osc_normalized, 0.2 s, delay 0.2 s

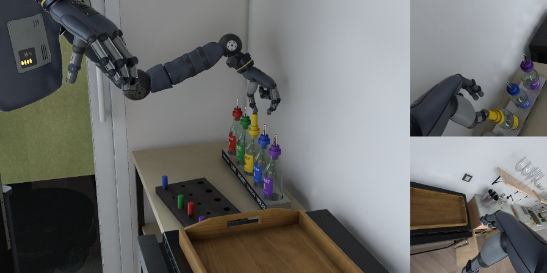R 454 -258 565, 0 0 -100, 100 0 0, 96, tips 15 -12 123, 21 106 124, 4 106 125, -13 107 122, -28 104 102. L 506 582 256, 1 -1 -100, -98 -18 -1, 27, tips 15 -26 124, 24 -69 125, 6 -69 125, -10 -40 66, -21 -40 59. Base. Camera 939 -1048 819, -33 87 -36, 93 36 0

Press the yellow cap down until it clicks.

[0.000, 0.000, 0.000, 0.000, 0.000, 0.000, -1.00, 0.000, 0.000, 0.000, 0.000, 0.000, 0.000, 0.000, 0.000, 0.000, 0.000, 0.000, 0.000, 0.000, 0.000, 0.000, 0.001, 0.002, 0.125, 0.000, 0.000, 0.000, 0.21, 0.006, -0.011, -0.001, 0.000, 0.000, 0.000, 0.000, 0.000, 0.000, 0.000, 0.000, 0.000, 0.000, 0.000, 0.000, 0.000, 0.000, 0.000]
